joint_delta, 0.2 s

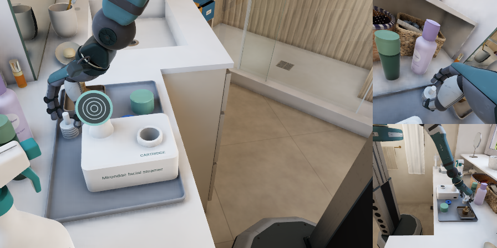R joints 12 92 61 -10 29, 701 -111 905, 11 27 -96, 82 -57 -7, 45, tips 15 17 125, 24 77 126, 6 77 125. Torso joints 976. Base. Camera 498 416 1344, -8 -75 -66, -100 7 4

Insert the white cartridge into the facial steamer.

R501527470502499499t500500500i500500500m500500500 B500500500
